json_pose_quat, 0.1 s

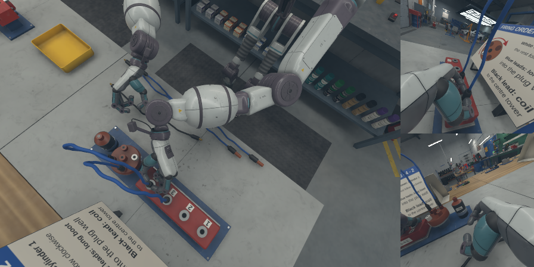R 880 -133 63, 39 70 -59, 87 -49 0, 13, tips 24 35 133, 26 82 135, 9 54 93. L 1043 117 80, 77 -1 -64, 0 -100 1, 5, tips 26 -40 133, 27 -75 135, 9 -56 78. Base. Camera 994 231 719, -31 -16 -94, -64 77 8
{"right": {"position": [0.880, -0.133, 0.063], "rotation": [0.230, -0.770, -0.451, -0.389], "gripper": 0.013, "thumb": [0.024, 0.035, 0.133], "index": [0.026, 0.082, 0.135], "middle": [0.009, 0.054, 0.093]}, "left": {"position": [1.043, 0.117, 0.080], "rotation": [0.005, 0.905, 0.001, 0.426], "gripper": 0.005, "thumb": [0.026, -0.040, 0.133], "index": [0.027, -0.075, 0.135], "middle": [0.009, -0.056, 0.078]}, "base": [0.000, 0.000, 0.000]}

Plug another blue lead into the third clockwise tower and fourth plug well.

{"right": {"position": [0.881, -0.133, 0.061], "rotation": [0.230, -0.770, -0.450, -0.388]}, "left": {"position": [1.046, 0.117, 0.070], "rotation": [0.005, 0.905, 0.002, 0.425], "gripper": 0.000, "thumb": [0.027, -0.059, 0.124], "index": [0.031, -0.056, 0.124], "middle": [0.009, -0.055, 0.078]}}
